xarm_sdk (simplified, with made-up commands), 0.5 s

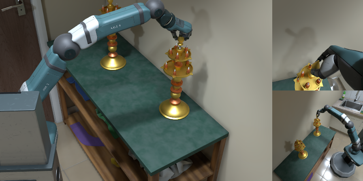R 335 -647 421, 40 -6 -91, -14 -99 0, 12, tips 15 28 124, 15 65 125, 7 45 64. Base. Camera -988 -404 1253, 76 -3 -65, -4 -100 0
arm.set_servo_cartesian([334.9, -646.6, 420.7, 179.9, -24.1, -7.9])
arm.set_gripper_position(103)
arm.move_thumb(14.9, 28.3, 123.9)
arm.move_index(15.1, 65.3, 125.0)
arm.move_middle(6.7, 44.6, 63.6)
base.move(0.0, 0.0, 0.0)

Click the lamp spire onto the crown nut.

arm.set_servo_cartesian([335.8, -646.8, 410.7, 179.9, -24.1, -7.9])
arm.set_gripper_position(0)
arm.move_thumb(17.1, 50.0, 116.8)
arm.move_index(18.5, 44.2, 117.9)
arm.move_middle(6.8, 44.6, 63.5)
